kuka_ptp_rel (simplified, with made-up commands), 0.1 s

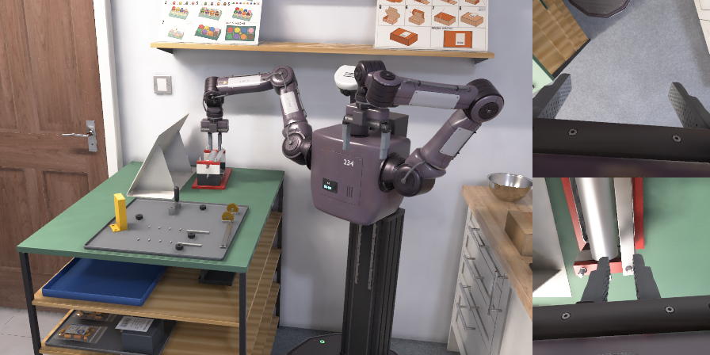R joints 31 145 -69 84 -73 46 6, 63 -698 172, 0 -1 -100, -65 76 0, 25. L joints 8 146 29 111 81 115 -63, 259 165 384, 0 0 -100, 0 100 0, 110. Torso joints 630. Base. Camera 1447 940 779, -68 -66 -33, -70 72 2

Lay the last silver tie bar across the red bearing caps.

R: PTP_REL {A1 1.45, A2 0.34, A3 2.41, A4 4.23, A5 -0.42, A6 -1.80, A7 4.15}
R: GRIP(30.2)
